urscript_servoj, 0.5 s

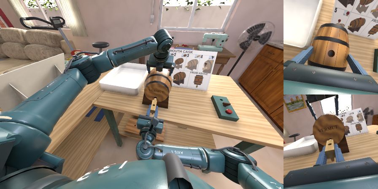R joints 47 8 -95 108 -45 -99 -93, 440 52 113, 100 3 0, 3 -100 1, 23. L joints 91 16 -76 77 61 -89 59, 618 57 226, 50 1 -86, 3 -100 0, 110. Torso joints 349. Base. Camera 109 23 486, 73 20 -65, 27 -96 0
servoj([0.8144, 0.1361, -1.6651, 1.8769, -0.7819, -1.7312, -1.6284]) # right
rq_move(201) # right
servoj([1.5857, 0.2849, -1.3292, 1.3409, 1.0689, -1.5457, 1.0285]) # left
rq_move(0) # left
set_torso([0.349])
set_base([0.000, 0.000, 0.0000])

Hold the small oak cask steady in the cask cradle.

servoj([0.8194, 0.1394, -1.6568, 1.8672, -0.7720, -1.7163, -1.6244]) # right
rq_move(254) # right
servoj([1.5669, 0.2858, -1.3371, 1.3383, 1.0649, -1.5326, 1.0297]) # left
set_torso([0.348])
set_base([0.000, 0.000, -0.0003])
